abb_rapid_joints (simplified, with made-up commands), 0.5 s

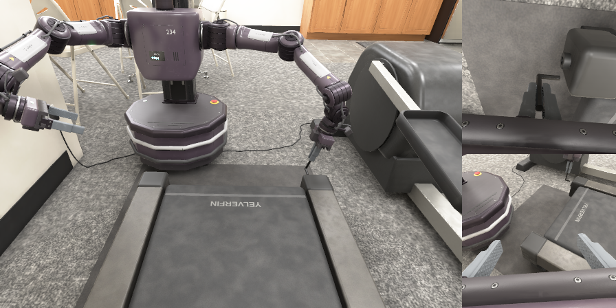R joints 100 19 -136 32 -14 107 -134, 605 -159 487, -45 73 -52, 82 56 8, 110. L joints 86 73 -116 51 -71 30 -21, 381 609 231, 0 -25 -97, 100 0 0, 8. Torso joints 121. Camera 1282 281 844, -83 0 -56, -1 100 1
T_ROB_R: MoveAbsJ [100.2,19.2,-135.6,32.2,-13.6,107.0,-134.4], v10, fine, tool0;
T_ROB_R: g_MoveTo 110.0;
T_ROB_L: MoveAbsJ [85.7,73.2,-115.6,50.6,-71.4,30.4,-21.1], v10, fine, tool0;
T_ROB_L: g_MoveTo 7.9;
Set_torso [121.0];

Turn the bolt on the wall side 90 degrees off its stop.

T_ROB_R: MoveAbsJ [100.1,19.1,-135.6,32.0,-13.5,107.0,-134.4], v10, fine, tool0;
T_ROB_L: MoveAbsJ [91.1,84.2,-107.1,83.4,-71.5,13.6,-0.6], v300, fine, tool0;
T_ROB_L: g_MoveTo 0.0;
